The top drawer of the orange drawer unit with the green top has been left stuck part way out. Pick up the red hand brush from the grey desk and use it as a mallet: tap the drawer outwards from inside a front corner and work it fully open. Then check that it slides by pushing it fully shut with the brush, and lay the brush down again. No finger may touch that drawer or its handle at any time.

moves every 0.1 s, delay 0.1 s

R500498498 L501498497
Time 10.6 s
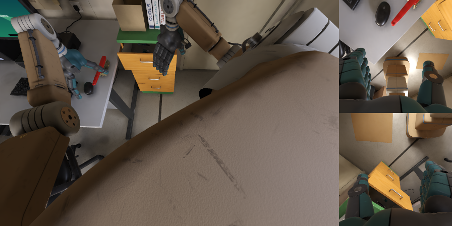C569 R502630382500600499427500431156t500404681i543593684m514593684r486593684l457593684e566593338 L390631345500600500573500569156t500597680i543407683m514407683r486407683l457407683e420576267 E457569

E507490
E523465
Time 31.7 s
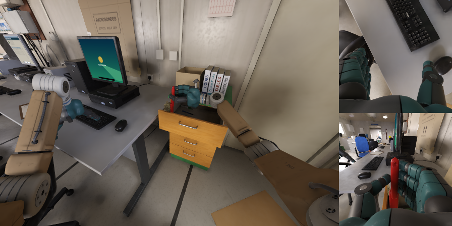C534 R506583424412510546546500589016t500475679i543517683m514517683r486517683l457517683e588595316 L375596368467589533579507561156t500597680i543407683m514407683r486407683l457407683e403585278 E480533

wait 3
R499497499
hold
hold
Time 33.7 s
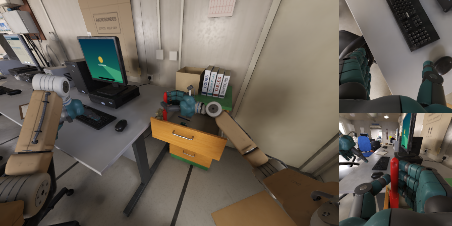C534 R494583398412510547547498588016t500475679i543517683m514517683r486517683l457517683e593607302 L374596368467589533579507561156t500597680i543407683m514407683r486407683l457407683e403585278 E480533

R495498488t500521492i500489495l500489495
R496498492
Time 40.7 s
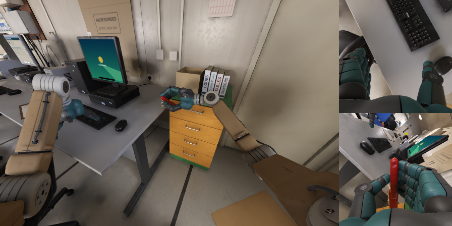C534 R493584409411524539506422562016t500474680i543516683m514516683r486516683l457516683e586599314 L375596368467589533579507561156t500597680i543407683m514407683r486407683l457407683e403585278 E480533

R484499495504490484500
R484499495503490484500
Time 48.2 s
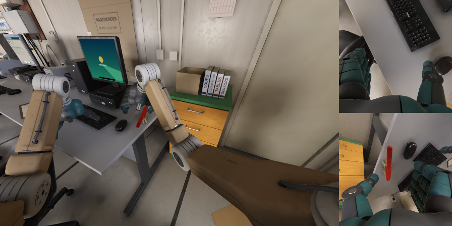C534 R455586388466582546407465493099t500436680i543561683m514561683r486561683l457561683e517591317 L375597368467589533579506561156t500597680i543407683m514407683r486407683l457407683e404585278 E480533

hold
hold
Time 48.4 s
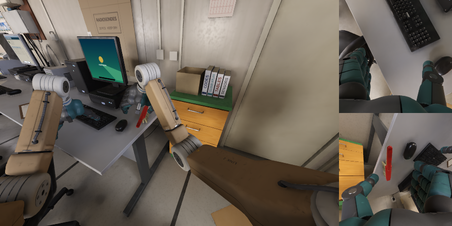C534 R455586388466582546407465493099t500436680i543561683m514561683r486561683l457561683e517591317 L375597368467589533579506561156t500597680i543407683m514407683r486407683l457407683e404585278 E480533

done
